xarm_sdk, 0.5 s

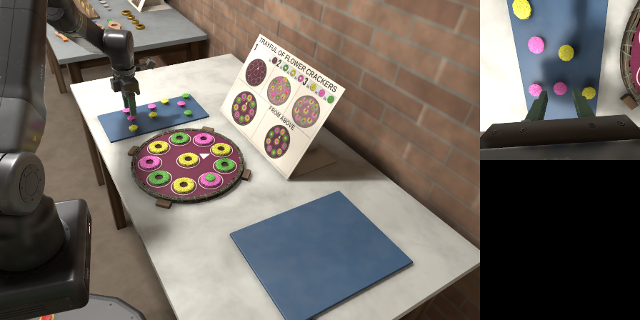R 294 531 57, 0 0 -100, 30 -95 0, 44. Base. Camera 331 -606 739, 23 74 -63, 96 -26 4
arm.set_servo_cartesian([293.7, 530.7, 57.1, -179.8, -0.1, 17.4])
arm.set_gripper_position(342)
base.move(0.0, 0.0, 0.0)

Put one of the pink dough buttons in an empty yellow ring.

arm.set_servo_cartesian([293.4, 531.4, 51.3, -179.9, -0.1, 2.7])
base.move(0.0, 0.1, 0.0)
